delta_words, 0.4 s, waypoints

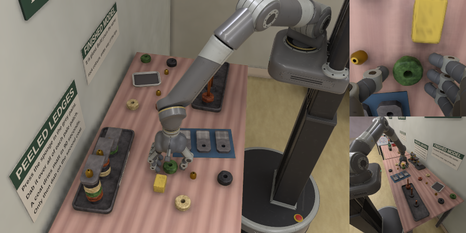R 4 993 782, 0 100 0, -99 0 17, 68, tips 0 -46 176, 30 44 178, 0 45 178, -30 44 178. Base. Camera 1027, 1 69 72, 100 -2 0

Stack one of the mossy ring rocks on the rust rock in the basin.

R down 5 tipaway 0 close 2t500502500i500498500m500498500r500498500 B500500500
